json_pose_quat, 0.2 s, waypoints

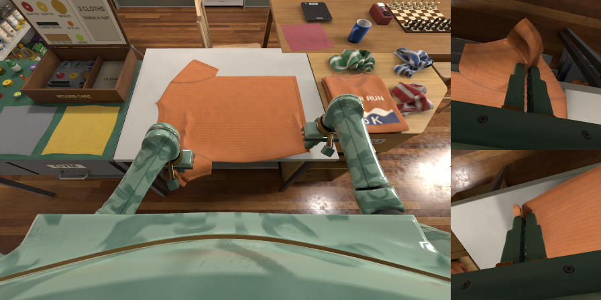R 423 -303 848, 6 2 -100, 2 100 2, 3. L 329 151 848, 6 1 -100, 3 100 1, 5. Base. Head 0 63. Camera 105 0 1430, 45 0 -89, 0 -100 0
{"right": {"position": [0.423, -0.303, 0.848], "rotation": [0.032, 0.009, 0.999, 0.008], "gripper": 0.003}, "left": {"position": [0.329, 0.151, 0.848], "rotation": [0.032, 0.015, 0.999, 0.004], "gripper": 0.005}, "base": [0.000, 0.000, 0.000], "head": [0.002, 1.099]}

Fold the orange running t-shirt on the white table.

{"right": {"position": [0.399, -0.303, 0.852], "rotation": [0.002, 0.009, 1.000, 0.008], "gripper": 0.000}, "left": {"position": [0.309, 0.151, 0.852], "rotation": [0.006, 0.015, 1.000, 0.008], "gripper": 0.007}}
